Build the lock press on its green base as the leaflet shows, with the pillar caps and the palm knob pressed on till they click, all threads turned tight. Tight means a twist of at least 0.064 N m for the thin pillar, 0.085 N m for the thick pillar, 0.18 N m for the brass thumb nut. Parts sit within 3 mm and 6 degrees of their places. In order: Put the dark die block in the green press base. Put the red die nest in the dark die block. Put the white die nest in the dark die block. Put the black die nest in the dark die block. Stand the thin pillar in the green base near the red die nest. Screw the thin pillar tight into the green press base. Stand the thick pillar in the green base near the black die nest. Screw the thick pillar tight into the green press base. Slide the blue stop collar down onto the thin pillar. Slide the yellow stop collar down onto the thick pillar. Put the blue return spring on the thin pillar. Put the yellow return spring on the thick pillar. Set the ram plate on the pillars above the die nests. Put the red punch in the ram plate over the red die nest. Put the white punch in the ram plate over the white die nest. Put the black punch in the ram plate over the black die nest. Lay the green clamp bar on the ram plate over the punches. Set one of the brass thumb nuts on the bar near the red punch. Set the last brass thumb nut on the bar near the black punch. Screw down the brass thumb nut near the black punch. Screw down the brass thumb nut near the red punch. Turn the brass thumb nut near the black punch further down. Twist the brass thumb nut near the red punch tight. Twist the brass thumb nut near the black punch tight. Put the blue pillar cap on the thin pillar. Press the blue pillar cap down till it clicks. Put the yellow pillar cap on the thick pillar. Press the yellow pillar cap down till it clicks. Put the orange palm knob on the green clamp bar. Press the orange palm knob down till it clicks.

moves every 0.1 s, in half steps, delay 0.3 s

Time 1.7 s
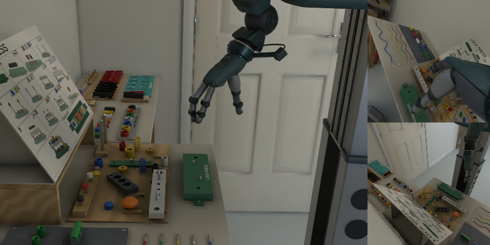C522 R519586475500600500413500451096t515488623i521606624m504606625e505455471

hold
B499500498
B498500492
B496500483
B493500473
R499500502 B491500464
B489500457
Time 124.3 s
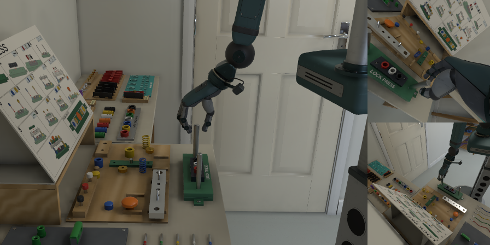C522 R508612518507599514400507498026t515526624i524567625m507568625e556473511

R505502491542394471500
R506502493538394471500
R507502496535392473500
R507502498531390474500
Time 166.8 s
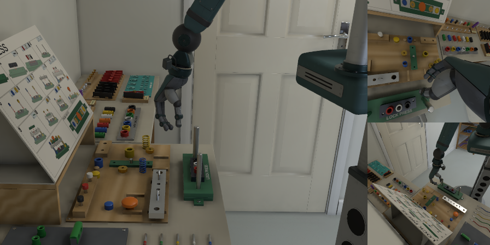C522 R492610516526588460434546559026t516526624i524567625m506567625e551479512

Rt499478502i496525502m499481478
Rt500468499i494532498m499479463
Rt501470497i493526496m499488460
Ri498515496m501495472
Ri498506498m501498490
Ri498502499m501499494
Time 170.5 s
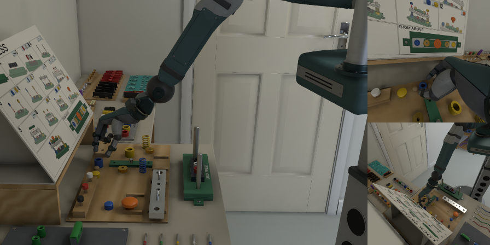C522 R443627510470588463422500563019t515523624i515571625m506544574e536513508

R488530499
R494530500
R500518500
R502506501
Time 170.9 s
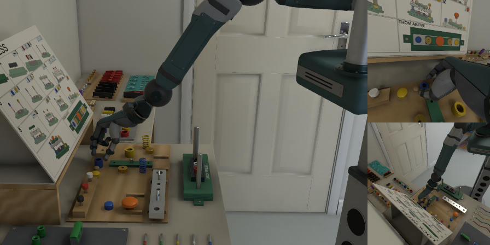C522 R441631509470588463422500562019t515523624i515571625m506544574e536516507

hold
hold
Rt500505500i500495500
hold
Ri500495500
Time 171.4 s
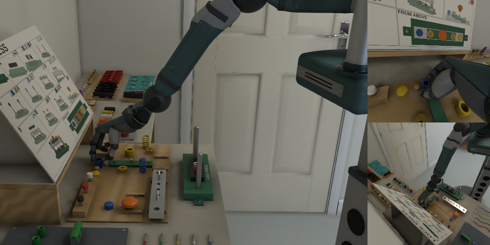C522 R441634509470588463422500562019t515523624i515571625m506544574e535520507

Rt500504500i500495500
Rt500503500i500495500
Rt500501500i500497500
Rt500504499i500495499m500500499
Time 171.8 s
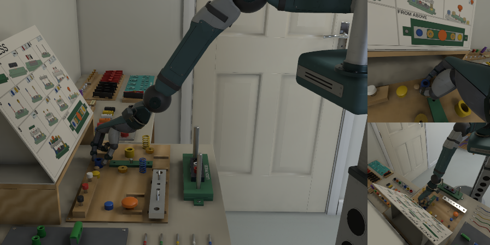C522 R441634509470588463422500562012t515528624i515566625m506544574e535520507

Rt500509498i501491497m500500497
Rt501513496i502488495
Ri502488496m500500497
R500484500t501514496i502488496m500500497
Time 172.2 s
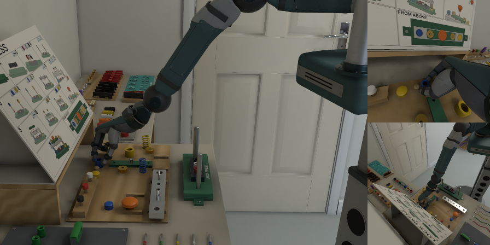C522 R441634509470588463422500562010t515529624i515564626m506544574e535520507

R502458499i502488497m500500497
R510428495m500500497
R522408490500498500500m500500497
R537402482
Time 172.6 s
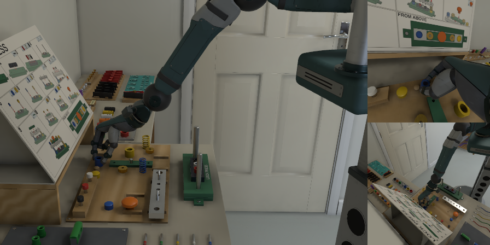C522 R441632509470588463422500562009t515530624i515563625m506544570e535519507

R555410470501496498500i502487496m500500497
R571426463501494498500
R584444456500494500500m500500497
R594464450500492500500
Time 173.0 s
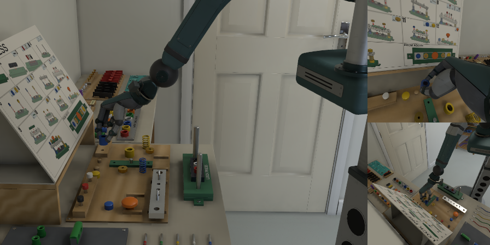C522 R447613507470588462421500562009t515530624i516563625m506544567e539501506

R599478448501492498500
R599488446499490498500
R599496446499490498500
R599500446501490498500
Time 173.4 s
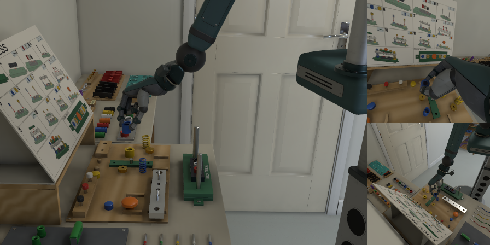C522 R465603498472588461418499558009t515530624i516563625m507544564e547483503

R597502447500488500500
R597504447500488500500
R594504449498488499500
R584506454499488498500
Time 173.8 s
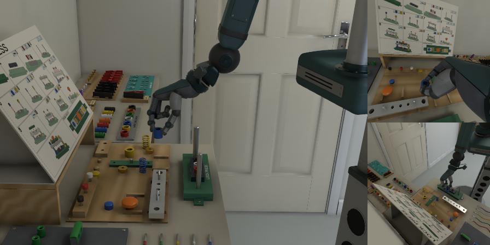C522 R486602488475588460415500552009t515530624i516563625m507544564e553474498

R570510460501490498500
R548510472500492500500
R523506486
hold
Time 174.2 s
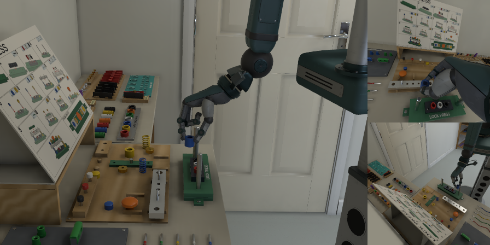C522 R505603479479588458411500545009t515530624i516563625m507544564e556471493

hold
hold
hold
hold
hold
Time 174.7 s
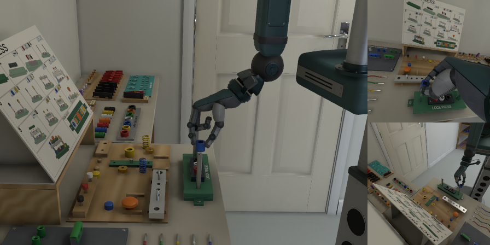C522 R509604476479588457409500542009t515530624i516563625m507544564e556472490

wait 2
R500506500
R499514502
R499516502
R500518500
R502528501
R500542500
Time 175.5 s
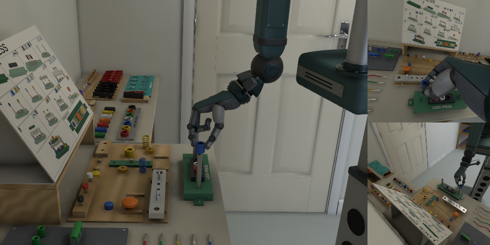C522 R509605476480588457409500543009t515530624i516563625m507544564e555473490

R500554500
R500562500
R500566500
R500564500
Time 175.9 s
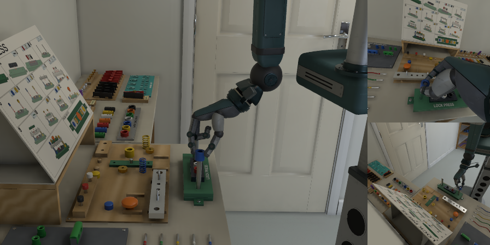C522 R509611476479588457409500543009t515530624i516563625m507544564e551479490

R502552501
R502536501
R501518502t502513497m500501499
R499506502
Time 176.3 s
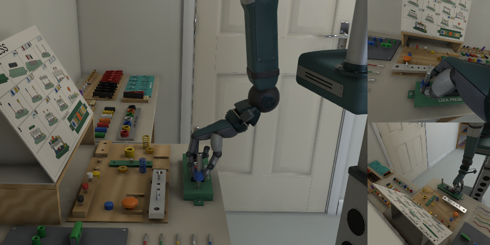C522 R509625476480588457409500542009t515530624i516563625m507544564e543492489

R500500500
hold
hold
hold
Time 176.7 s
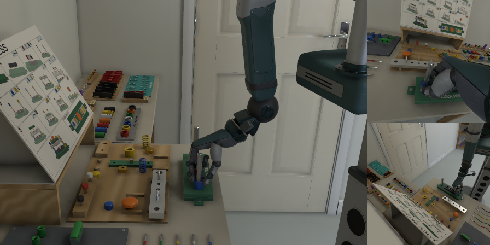C522 R509630476479588457410500543009t516530624i516563625m507545563e541497488

Rt501507498i501493498
Rt500501500i500500501
Rt500498500i500502500
Rt500496500i500504500
Rt500495500i500505499m500500502
Rt500495500m500499507
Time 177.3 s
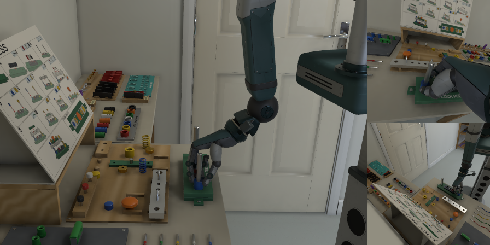C522 R509630476479588457409500542010t516529624i516564626m507545563e541497488

Rt500498500m500498507
Rm500499508
Rm500500505
Rm500500504
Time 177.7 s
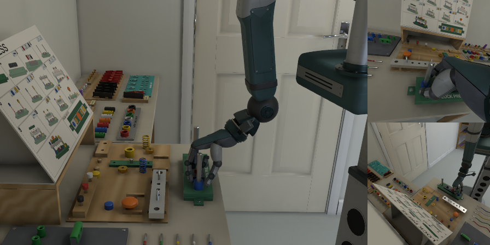C522 R509630476479588457409500542017t515525624i516569625m507545565e541497488

R500486500
R500462500
R499432504
R496408507501502498500
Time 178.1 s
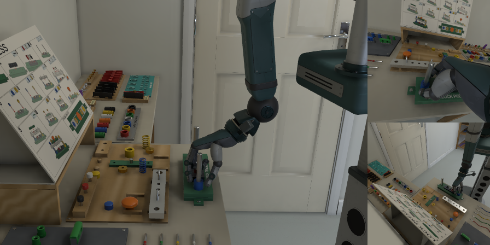C522 R509630476479588457409500542018t515524624i516570625m507543573e541497488

R490398512
R482396520502502499500
R466412536505504497500
R451438554507508498500
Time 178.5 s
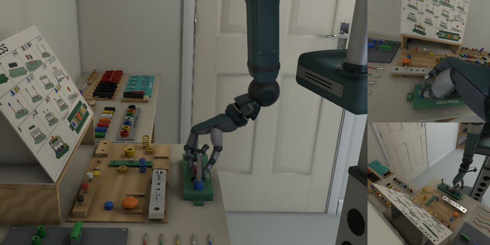C522 R508617477479588457410500543018t515524624i516570625m507543574e547484490

R440478564507508496500
R437522565507508496500
R448560556507506498500
R465586542504504499500
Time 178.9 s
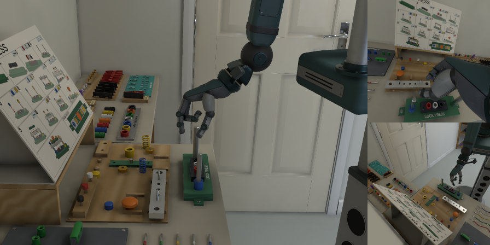C522 R503600482479589460411500545018t515524624i516570625m507543574e560467495

R482592526504502499500
R494582513
R500556506
R501524504
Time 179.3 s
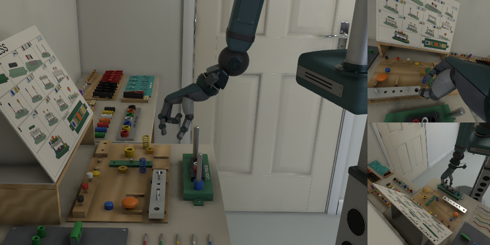C522 R491609495480592466413500550018t515524624i516570625m507543574e551477501

R501506502
hold
hold
Rt500499500i499501501m500500501
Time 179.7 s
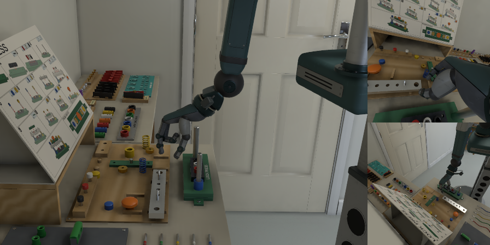C522 R490621497480592467413499550018t515524624i516570625m507543574e545488502

Rt499491502i501510502m499501512
Rt499479502i502522502m498511532
Rt500470499i506529499m497537547
Rt501472497i506524497m500555538
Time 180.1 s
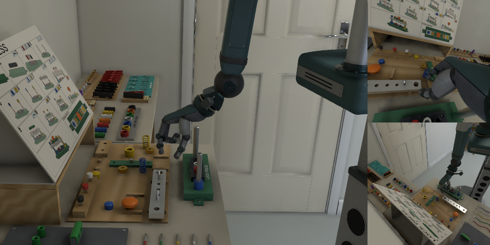C522 R490621497480592467413499550019t515524624i515571626m507543575e545488502

Ri506515497m502546520
Rm503530503
Rt500498499m501515499
hold
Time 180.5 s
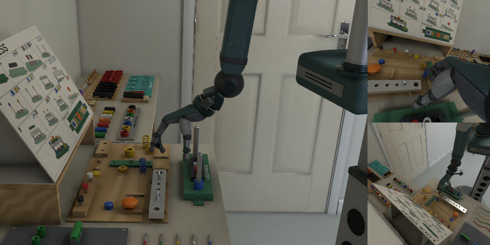C522 R490621497480592467413499550086t515492624i521602625m504584625e545488502

hold
R494492507t500516501i500488500m500487500
R485486514502502499500t500517501m500487500
R475486528t500516501i500489500m500488500
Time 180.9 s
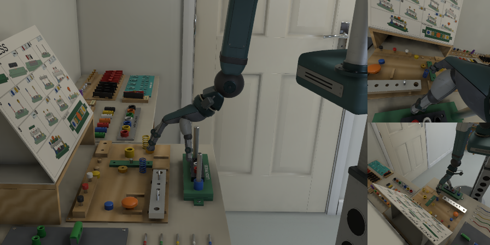C522 R490621497480592467413499550096t516488623i523604625m506606625e545488502

R465490540505502497500t499514500i500489500m500488500
R457494546505502497500t499515500i500487500m500488500
R454494549505502497500t500514500i500488500m500488500
R456496550506502495500t500504500i500489500m500488500
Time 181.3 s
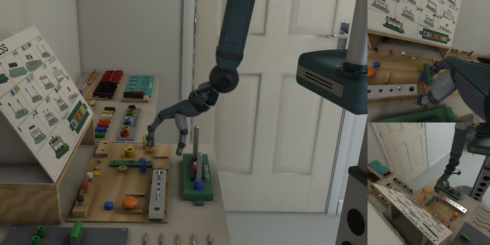C522 R486619501480593468414499551072t516505624i523592625m506593625e545487504

R458498552506502495500t500502500i500495500m500493500
R456502552505502497500t500502500i500495500m500495500
R456504552505502497500m500497500
R456508550505500497500t500499500i500499500m500499500
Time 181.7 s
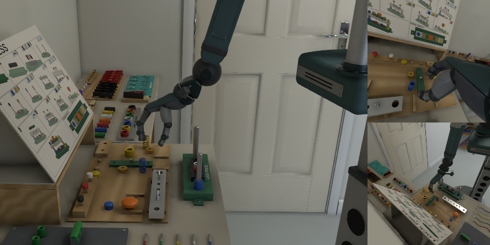C522 R477618511483595472415500552044t515518624i523576625m506577625e545488508

R457512548505500497500t500504499i500497499m500497499
R462524543505500497500t500502500i500499500m500499500
R470532537t501507499i500497499m500497499
R482534526502500499500t500499501i500501501m500501501
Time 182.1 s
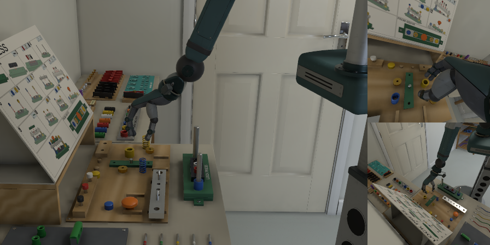C522 R467620521485596476415500553040t515519624i523574625m506574625e544492513

R492528512t500499500m500500501
R497516503
Rt500499500
R499498502
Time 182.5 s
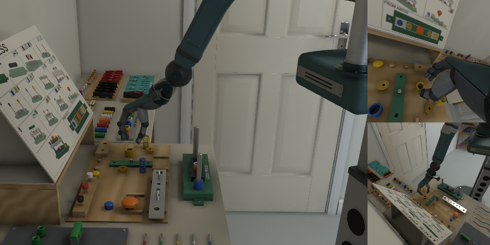C522 R462626528487597478415500553035t515523624i523572625m506572625e541501516

hold
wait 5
R497512495
R493526490500498500500
R495532490
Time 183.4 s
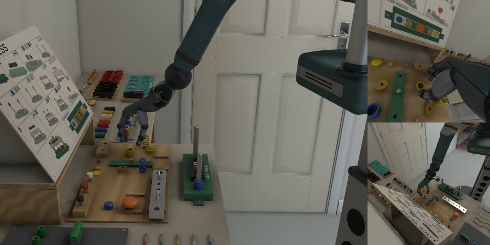C522 R461627528487597478415500553037t515521624i523573626m506572626e540503517

R499530496
R502518501
hold
R500500500
